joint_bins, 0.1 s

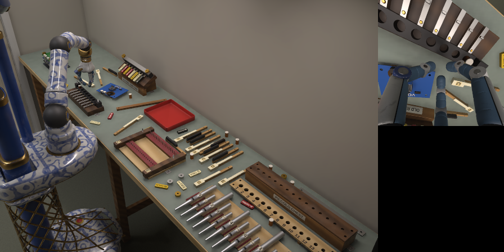R joints -55 41 -6 77 10 62 -43, 393 445 86, -6 7 -100, 2 100 7, 23, tips 0 -20 146, 17 10 146, -17 10 146. Torso joints 518. Base. Camera -310 -1531 1153, 48 67 -57, 80 -60 -2

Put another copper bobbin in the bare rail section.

135 123 128 136 126 124 118 46 128 128 128 128 128 128 127 128 128 128 128 128 128
